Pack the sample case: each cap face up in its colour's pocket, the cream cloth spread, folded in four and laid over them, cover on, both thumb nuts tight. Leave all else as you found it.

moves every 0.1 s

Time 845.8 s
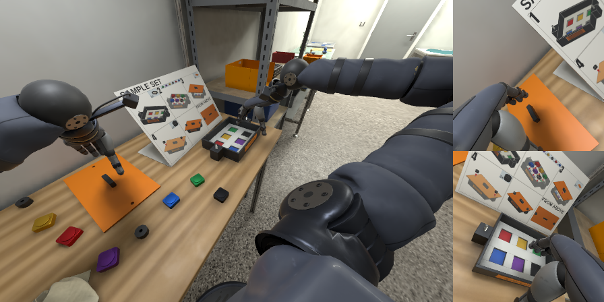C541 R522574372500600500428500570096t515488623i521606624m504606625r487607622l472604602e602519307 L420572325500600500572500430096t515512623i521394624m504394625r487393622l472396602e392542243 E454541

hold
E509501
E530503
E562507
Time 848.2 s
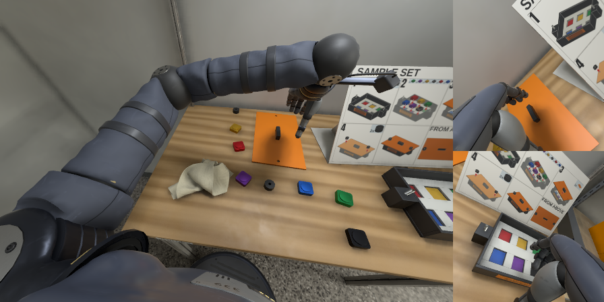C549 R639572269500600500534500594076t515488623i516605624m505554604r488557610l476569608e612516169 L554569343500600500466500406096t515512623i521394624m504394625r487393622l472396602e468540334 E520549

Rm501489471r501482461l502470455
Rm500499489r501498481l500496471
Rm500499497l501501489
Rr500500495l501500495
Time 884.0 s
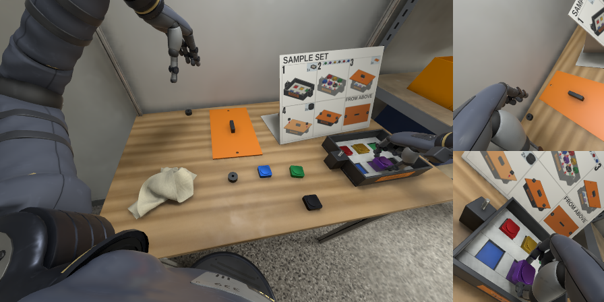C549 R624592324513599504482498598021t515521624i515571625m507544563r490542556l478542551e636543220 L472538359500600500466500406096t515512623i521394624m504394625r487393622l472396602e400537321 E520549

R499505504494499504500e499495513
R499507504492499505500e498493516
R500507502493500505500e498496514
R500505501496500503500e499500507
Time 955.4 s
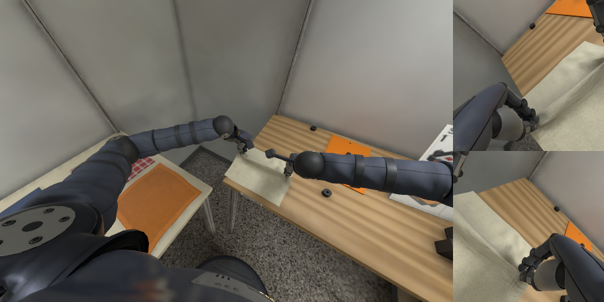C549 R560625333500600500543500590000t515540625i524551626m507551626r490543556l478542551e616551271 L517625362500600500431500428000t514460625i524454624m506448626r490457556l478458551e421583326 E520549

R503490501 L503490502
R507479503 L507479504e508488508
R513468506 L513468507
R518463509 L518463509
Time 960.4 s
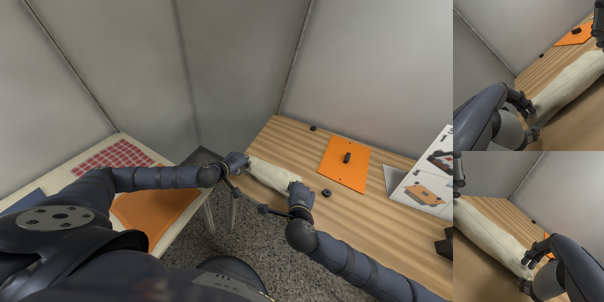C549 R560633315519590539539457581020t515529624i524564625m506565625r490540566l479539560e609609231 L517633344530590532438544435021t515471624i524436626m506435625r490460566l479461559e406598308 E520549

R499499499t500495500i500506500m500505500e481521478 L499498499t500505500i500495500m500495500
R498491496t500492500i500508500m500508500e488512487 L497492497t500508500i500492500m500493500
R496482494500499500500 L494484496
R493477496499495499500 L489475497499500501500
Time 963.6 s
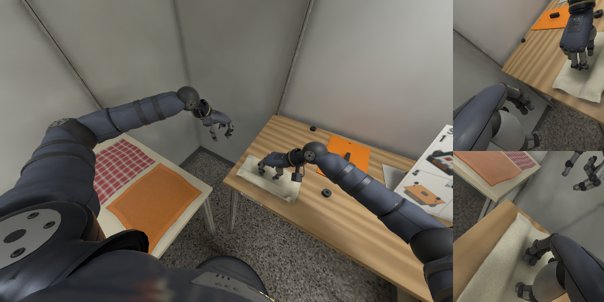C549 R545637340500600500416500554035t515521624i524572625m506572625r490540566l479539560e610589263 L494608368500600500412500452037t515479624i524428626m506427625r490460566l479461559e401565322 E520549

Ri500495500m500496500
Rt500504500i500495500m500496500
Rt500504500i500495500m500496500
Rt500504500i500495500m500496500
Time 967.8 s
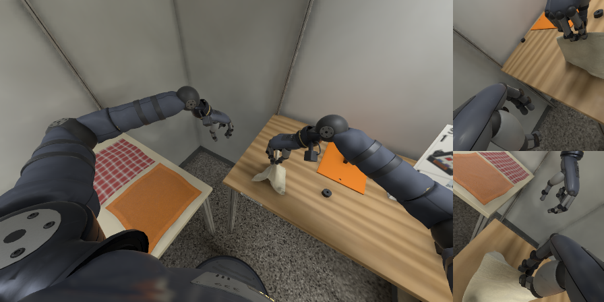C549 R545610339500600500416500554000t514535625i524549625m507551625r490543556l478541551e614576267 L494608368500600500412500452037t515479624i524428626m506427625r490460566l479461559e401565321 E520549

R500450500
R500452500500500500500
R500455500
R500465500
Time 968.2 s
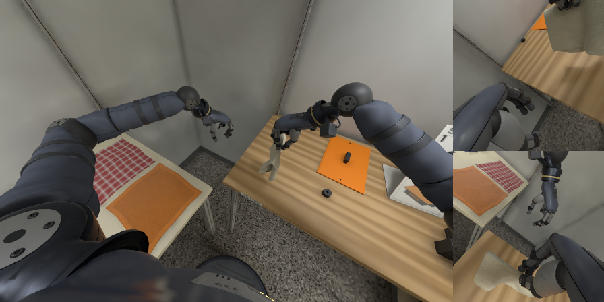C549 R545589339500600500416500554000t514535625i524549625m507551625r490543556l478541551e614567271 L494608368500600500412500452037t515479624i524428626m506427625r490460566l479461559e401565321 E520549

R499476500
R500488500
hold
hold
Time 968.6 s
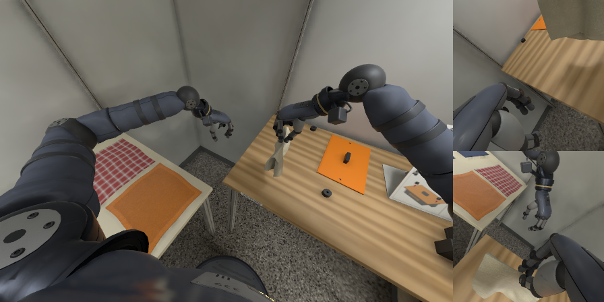C549 R545583339500600500416500554000t514535625i524549625m507551625r490543556l478541551e613564272 L494608368500600500412500452037t515479624i524428626m506427625r490460566l479461559e401565321 E520549

hold
hold
hold
hold
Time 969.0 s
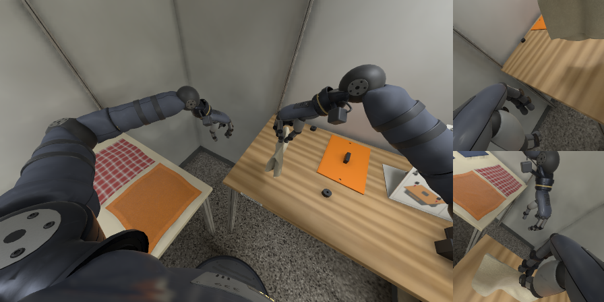C549 R545583339500600500416500554000t514535625i524549625m507551625r490543556l478541551e613564272 L494608368500600500412500452037t515479624i524428626m506427625r490460566l479461559e401565321 E520549

hold
R500498500 L500498500
R500492500e501490499 L500492500e500490500
R500484500e501481499 L500484500e500481500
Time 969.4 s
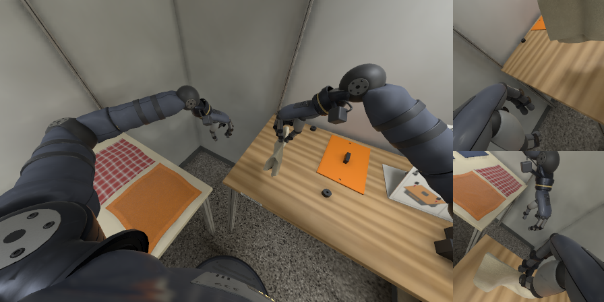C549 R545583339500600500416500554000t514535625i524549625m507551625r490543556l478541551e613563272 L494608368500600500412500452037t515479624i524428626m506427625r490460566l479461559e401564321 E520549

R500478499e501476499 L500478500e500476500
R500478498e500478500 L499478499e500477500
R500481500e500481500 L500481499e500481500
R500489500e500488500 L500489500e500488500
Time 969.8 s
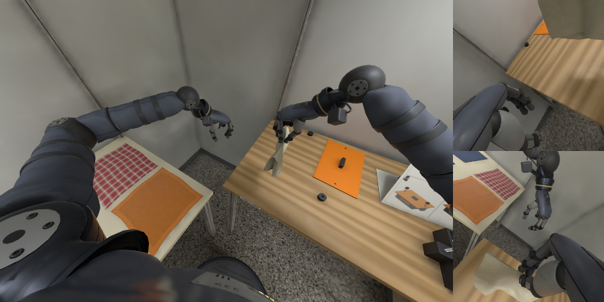C549 R545583339500600500416500554000t514535625i524549625m507551625r490543556l478541551e614563272 L494608368500600500412500452037t515479624i524428626m506427625r490460566l479461559e401564322 E520549

R500496500
hold
hold
hold
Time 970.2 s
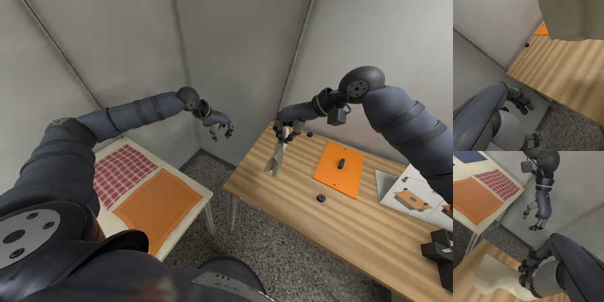C549 R545583339500600500416500554000t514535625i524549625m507551625r490543556l478541551e614563272 L494608368500600500412500452037t515479624i524428626m506427625r490460566l479461559e401564321 E520549

R500499500
hold
hold
B500500499
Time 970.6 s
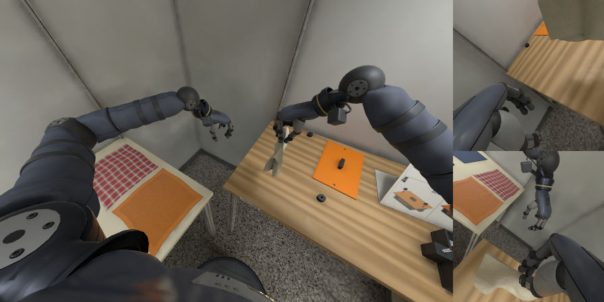C549 R545583339500600500416500554000t514535625i524549625m507551625r490543556l478541551e614563272 L494608368500600500412500452037t515479624i524428626m506427625r490460566l479461559e401564321 E520549

B501500489
B502500471
R502500499 L502499499 B503500453
L504500499 B504500445
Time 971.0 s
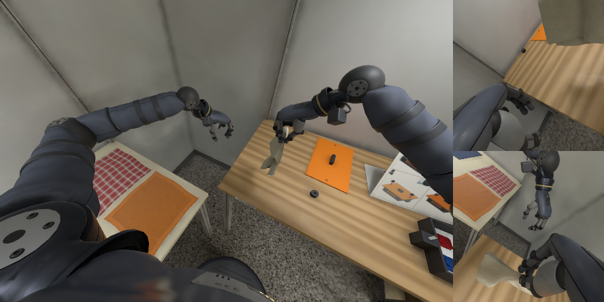C549 R545583339500600500416500554000t514535625i524549625m507551625r490543556l478541551e615563272 L494608368501600500412500452037t515479624i524428626m506427625r490460566l479461559e402564321 E520549

R504500499 B504500448
L501500500 B503500461
R497499500 B502500481
L496499500 B504500490
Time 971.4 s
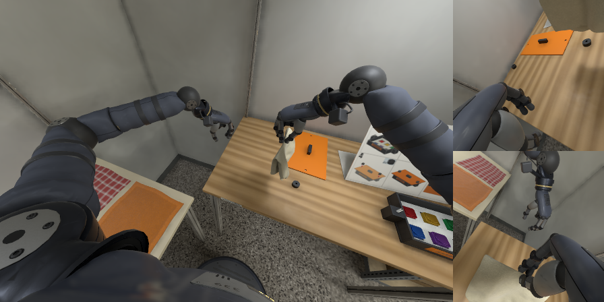C549 R545583339499600500416500554000t514535625i524549625m507551625r490543556l478541551e613563272 L494608368500600500412500452037t515479624i524428626m506427625r490460566l479461559e401564322 E520549

L495499500 B510500482
L500500501 B518499464
B526499449
L507502502500501501500 B532498439
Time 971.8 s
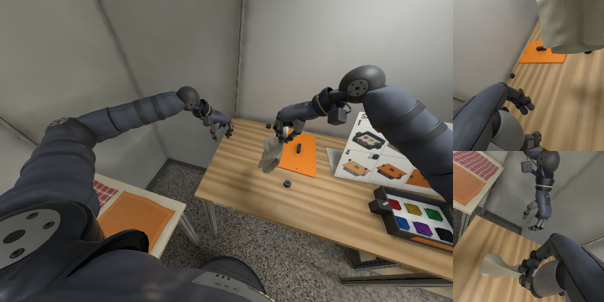C549 R545583339500600500416500554000t514535625i524549625m507551625r490543556l478541551e615563272 L495608368501600500412501452037t515479624i524428626m506427625r490460566l479461559e402564322 E520549

R504502501 B535498432
R501500499 L501500500 B536498430
B534498434
B531498440
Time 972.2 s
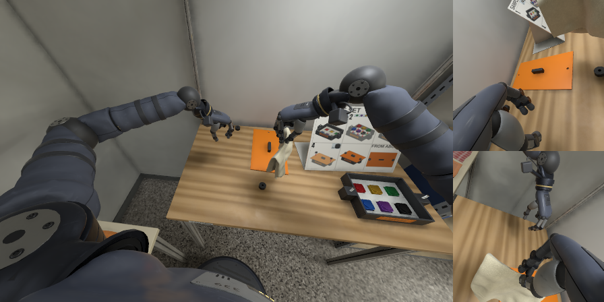C549 R545583339500600500416500554000t514535625i524549625m507551625r490543556l478541551e614563271 L495608368500600500412500453037t515479624i524428626m506427625r490460566l479461559e402564321 E520549

B525499451
R499499499 L499499499 B518499466
B509499482
R496498498 L495498497
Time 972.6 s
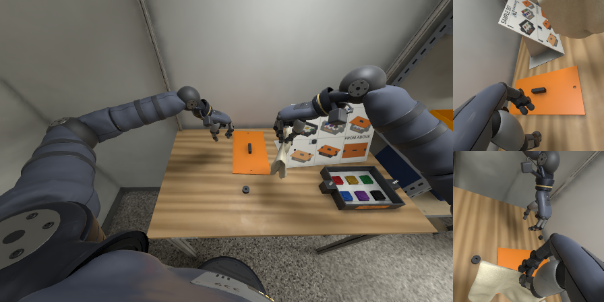C549 R545583339499600500416500554000t514535625i524549625m507551625r490543556l478541551e613563271 L494608367500600500412499453037t515479624i524428626m506427625r490460566l479461559e401564321 E520549

R496498498
hold
hold
hold
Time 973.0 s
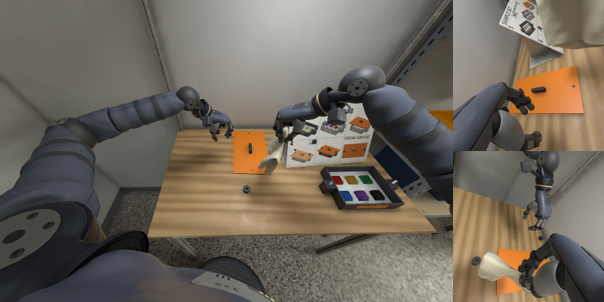C549 R545583339500600500416500554000t514535625i524549625m507551625r490543556l478541551e614563272 L494608368500600500412500453037t515479624i524428626m506427625r490460566l479461559e402564322 E520549

hold
hold
hold
hold
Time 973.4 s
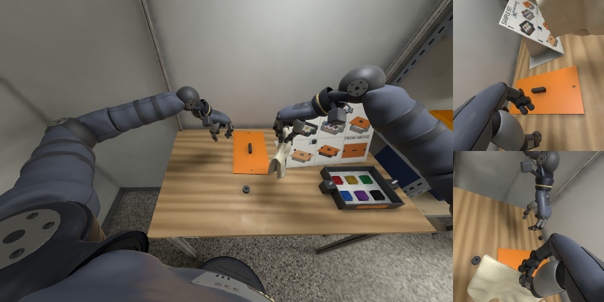C549 R545583339500600500416500554000t514535625i524549625m507551625r490543556l478541551e614563272 L494608368500600500412500453037t515479624i524428626m506427625r490460566l479461559e401564322 E520549

B500500500
hold
hold
hold
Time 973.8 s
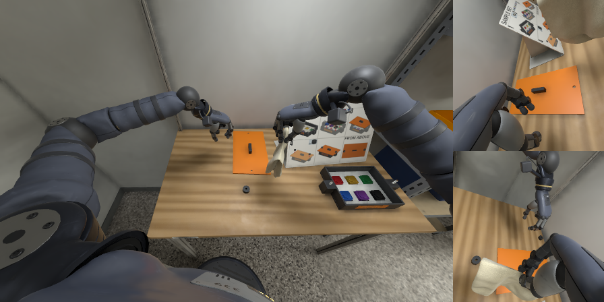C549 R545583339500600500416500554000t514535625i524549625m507551625r490543556l478541551e613563272 L494608368500600500412500453037t515479624i524428626m506427625r490460566l479461559e401564321 E520549

hold
hold
R510501502500503500500
R521503505500506500500
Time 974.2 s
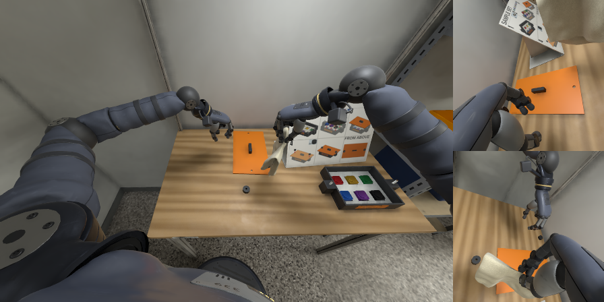C549 R546583340500600500417500555000t514535625i524549625m507551625r490543556l478541551e614563271 L494608368500600500412500453037t515479624i524428626m506427625r490460566l479461559e401564321 E520549

R534505508500510500500
R543506511500513500500
R549506512500514500500
R551506513500515500500
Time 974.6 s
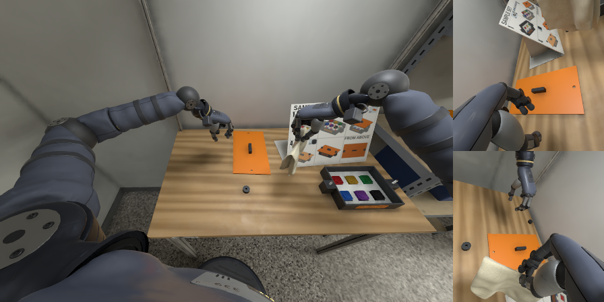C549 R563586344500600500427500569000t514535625i524549625m507551625r490543556l478541551e619564265 L494608368500600500412500453037t515479624i524428626m506427625r490460566l479461559e401564322 E520549

R551506513500515500500
R551507513500515500500
R551507513500515499500
R551507513501515499500e507496490
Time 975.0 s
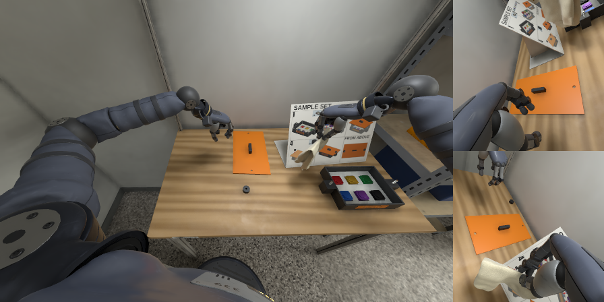C549 R585589350499600499445500583000t514535625i524549625m507551625r490543556l478541551e623565259 L494608368500600500412500453037t515479624i524428626m506427625r490460566l479461559e401564321 E520549

R551507513501516499500
R551506513500516500500
R551506513500515500500
R552507513500515499500
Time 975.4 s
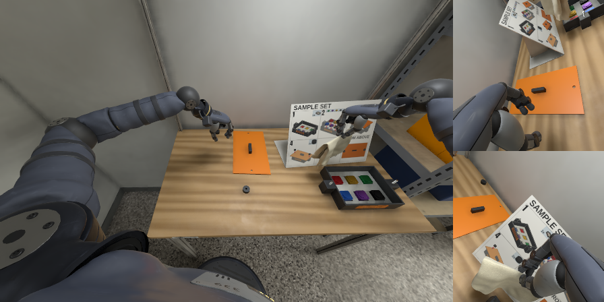C549 R608591356499600500465500594000t514535625i524549625m507551625r490543556l478541551e624563258 L494608368500600500412500453037t515479624i524428626m506427625r490460566l479461559e401564322 E520549

R551507513500515499500
R550507513501515499500
R547506513501514500500
R544505512500513500500
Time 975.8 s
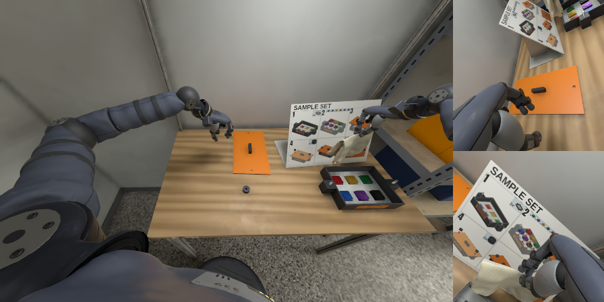C549 R629595361499600500487500599000t514535624i524549625m507551625r490543556l478541551e622562261 L494608368500600500412500453037t515479624i524428626m506427625r490460566l479461559e401564322 E520549

R534504509500510499500
R522502506501507499500
R510500503501504499500
hold
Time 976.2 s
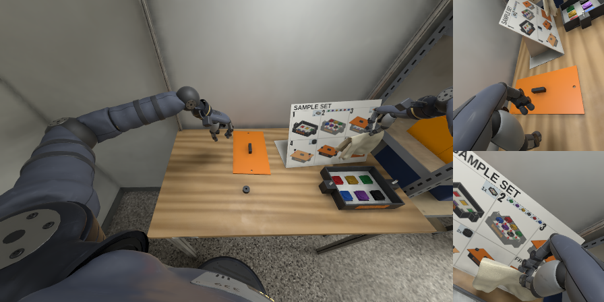C549 R640596364500600500498500600000t514535624i524549625m507551625r490543556l478541551e620560265 L494608368500600500412500453037t515479624i524428626m506427625r490460566l479461559e401564321 E520549

R500500500
hold
hold
hold
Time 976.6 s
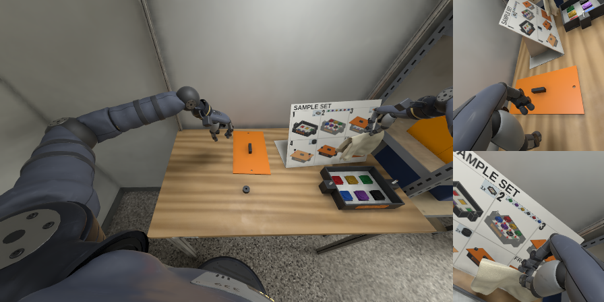C549 R640596364500600500498500600000t514535624i524549625m507551625r490543556l478541551e620560265 L494608368500600500412500453037t515479624i524428626m506427625r490460566l479461559e401564321 E520549

hold
hold
hold
hold
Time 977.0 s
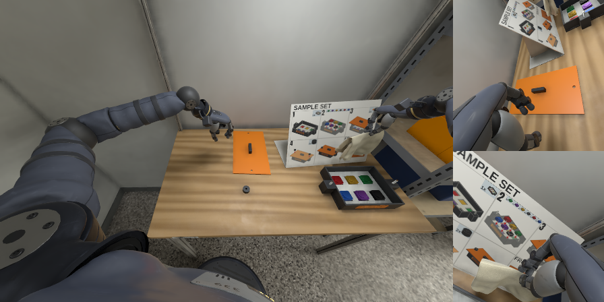C549 R640596364500600500498500600000t514535624i524549625m507551625r490543556l478541551e620560265 L494608368500600500412500453037t515479624i524428626m506427625r490460566l479461559e401564322 E520549

hold
hold
hold
E498500
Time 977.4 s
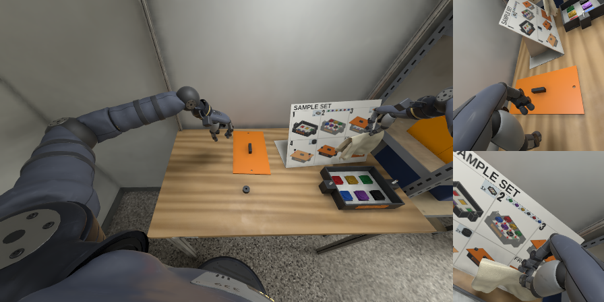C549 R640596364500600500498500600000t514535624i524549625m507551625r490543556l478541551e620560265 L494608368500600500412500453037t515479624i524428626m506427625r490460566l479461559e401564321 E520549

E482497
E454491
E420483
E389477
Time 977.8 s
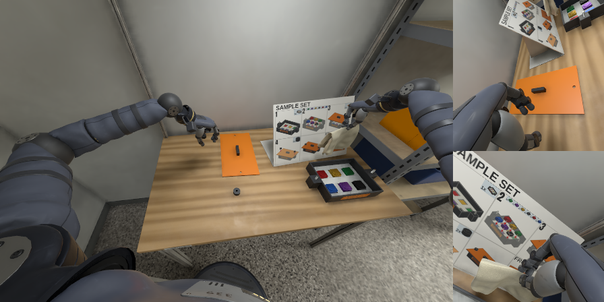C547 R618597384500600500483500598000t514535624i524549625m507551625r490543556l478541551e613561283 L473609365500600500420500440037t515479624i524428626m506427625r490460566l479461559e388565305 E511547

E367473
E358471
E362472
E380475
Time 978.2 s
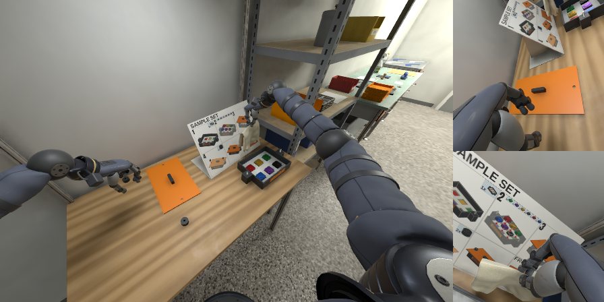C540 R515599422500600500432500573000t514535624i524549625m507551625r490543556l478541551e566563335 L404611327500600500466500406037t515479624i524428626m506427625r490460566l479461559e366567231 E478540

E409481
E445488
hold
hold
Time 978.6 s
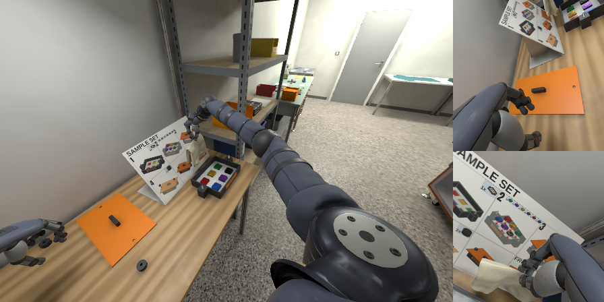C536 R455600417500600500413500548000t514535624i524549625m507551625r490543556l478541551e530565350 L378612292500600500497500400037t515479624i524428626m506427625r490460566l479461559e372569189 E460536

hold
hold
hold
hold
R499509500
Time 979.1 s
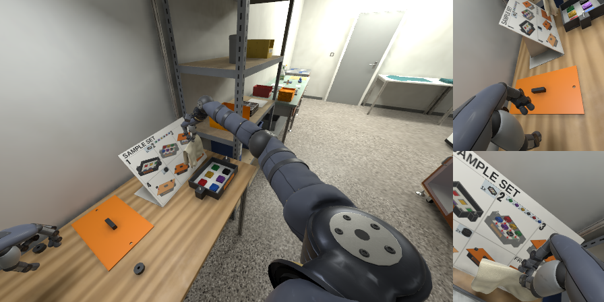C536 R453601416500600500412500547000t514535624i524549625m507551625r490543556l478541551e529565350 L378612291500600500498500400037t515479624i524428626m506427625r490460566l479461559e372569187 E459536

R499520500
R502530498e507511499
R508533496
R517531492501500502500
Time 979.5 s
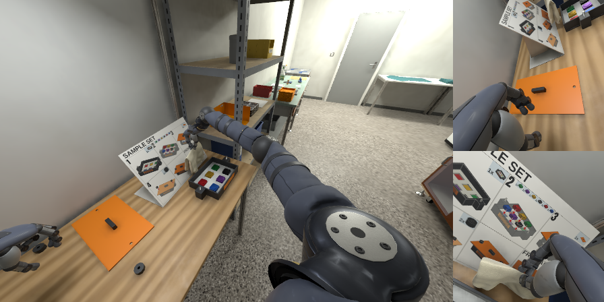C536 R455614415500600500412500547000t514535624i524549625m507551625r490543556l478541551e532570349 L378613291500600500498500400037t515479624i524428626m506427625r490460566l479461559e372569187 E459536

R524525488502500504500
R529519485502500504500
R531516483501500504500
R531516482502500504500
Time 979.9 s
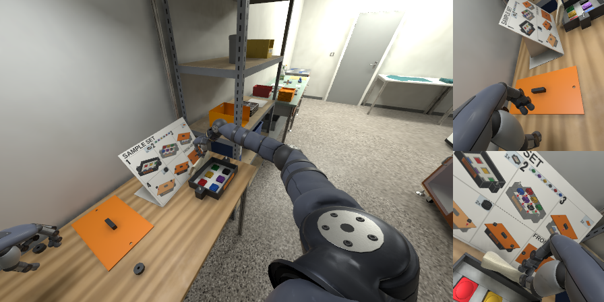C536 R467622409494600503412493547000t514535624i524549625m507551625r490543556l478541551e550577347 L378612291500600500498500400037t515479624i524428626m506427625r490460566l479461559e372569187 E459536

R531517483502500504500
R530518483502500505500
R530519484502500506500
R529521484503500506500
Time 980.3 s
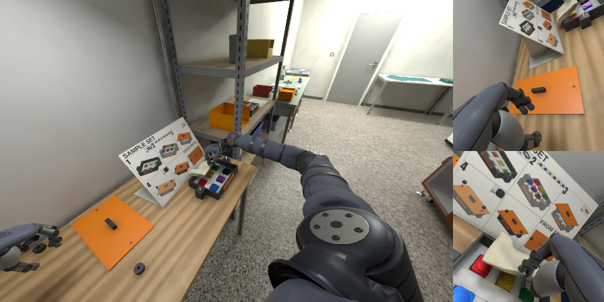C536 R479630402486599508413484547000t514535624i524549625m507551625r490543556l478541551e569579342 L378612291500600500498500400037t515479624i524428626m506427625r490460566l479461559e372569187 E459536

R528522485503500505500
R527523485503500505500
R526522486503500506500
R522519488502500505500
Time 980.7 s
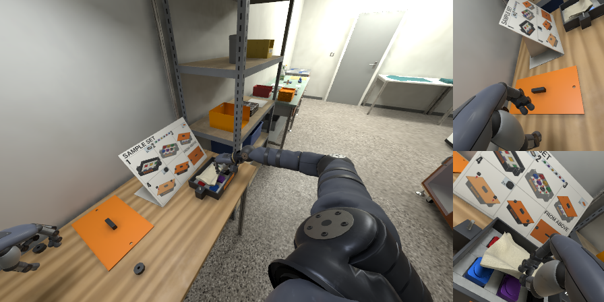C536 R490639396478597512415475546000t514535624i524549625m507551626r490543556l478541551e582577335 L378612291500600500498500400037t515479624i524428626m506427625r490460566l479461559e372569187 E459536

R516514492501500504500
R508507496
hold
R500501500
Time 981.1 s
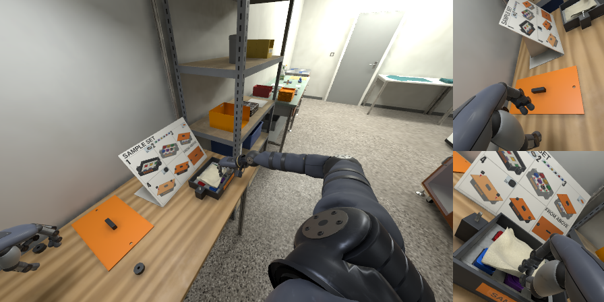C536 R493642394475596513416472546000t514535624i524549625m507551626r490543556l478541551e586576333 L378612291500600500498500400037t515479624i524428626m506427625r490460566l479461559e372569187 E459536

hold
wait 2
Rt502508498i499500500m499499499r500499502l500499501
Rt502499499i500510501m500508499r500499504l501499505
Rt501494500i501515501m500514500r500497507l501497506
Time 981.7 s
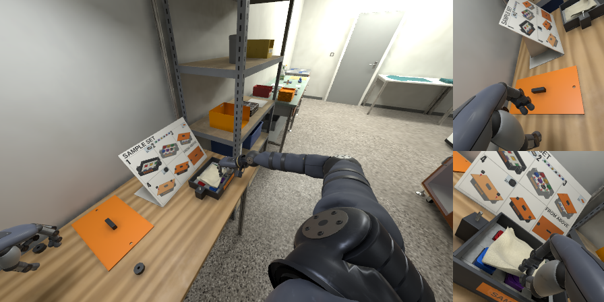C536 R493642394476596513416472546001t514536624i523551626m506553625r490542558l478540552e586577333 L378612291500600500498500400037t515479624i524428626m506427625r490460566l479461559e372569187 E459536

Rt501492500i500515499m500514500r500498507l501499507
Rm500508500r500499505
Ri500504499m500502500r500500502
Ri500501500r500500502l500500501
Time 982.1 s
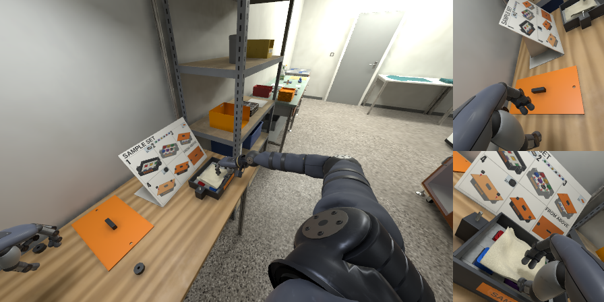C536 R493642394476596513416472546022t515529624i523565625m506566625r490540565l479539559e586577333 L378612291500600500498500400037t515479624i524428626m506427625r490460566l479461559e372569187 E459536

R500498500
R502492499
R504485498
R506477496
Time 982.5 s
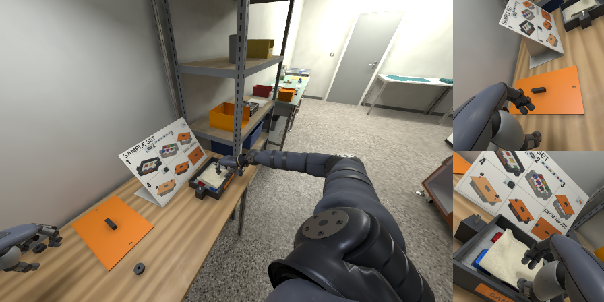C536 R494640394476596513416473546022t515528624i524566625m506565625r490540566l479539560e587575332 L378613291500600500498500400037t515479624i524428626m506427625r490460566l479461559e372569187 E459536

R506473495499499498500
R505472497497499493500
R504474498494500489500
R503480499494500490500
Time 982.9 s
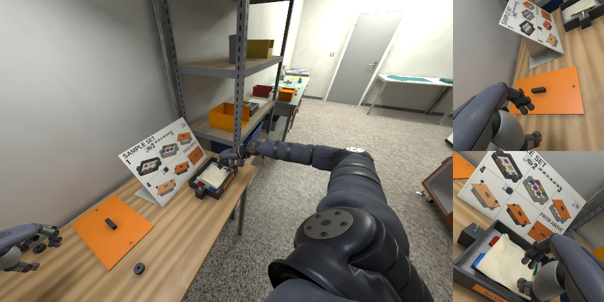C536 R497628392484598509413482547022t515528624i524566625m506565625r490540566l479539560e589569333 L378612291500600500498500400037t515479624i524428626m506427625r490460566l479461559e372569188 E459536

R502486499496500493500
R501493499498500496500
hold
hold
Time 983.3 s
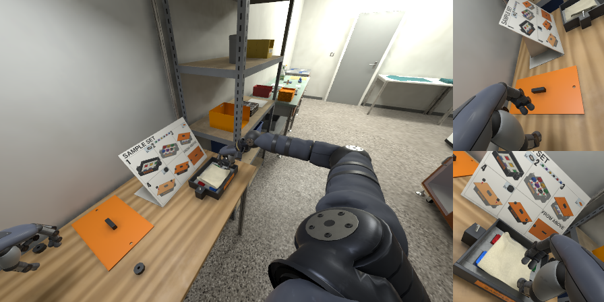C536 R498624392491599505412490547022t515528624i524566625m506565625r490540566l479539560e588569334 L378612291500600500498500400037t515479624i524428626m506427625r490460566l479461559e372569187 E459536

hold
B501500500
B510500501
B523500503
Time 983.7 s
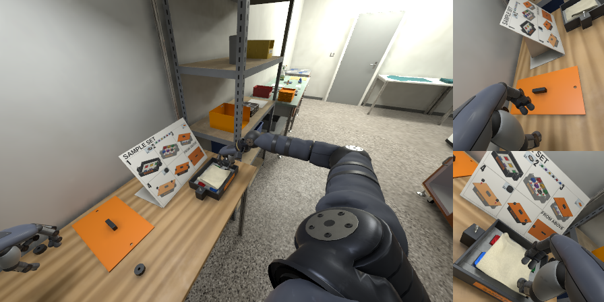C536 R497624392491599505412489547022t515528624i524566625m506565625r490540566l479539560e587569334 L377612291500600501498501400037t515479624i524428626m506427625r490460566l479461559e372569188 E459536

B533500505
B532500506
B519500504
B506500508
